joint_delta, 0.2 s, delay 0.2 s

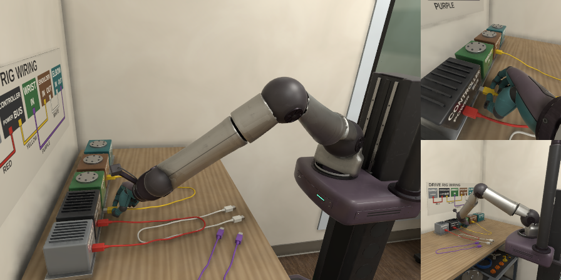R joints -25 65 -31 75 141 -29 -32, 734 -59 856, 54 -2 -84, 1 -100 4, 3, tips 18 33 107, 18 59 109, 7 44 64, -9 41 57, -21 38 54. Torso joints 681. Base. Camera 651 678 1380, -24 -90 -37, -97 23 7

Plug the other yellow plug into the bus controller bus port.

R529502542465477462505497t502524484i505477483m500500500r500500500l501500500 B500500500
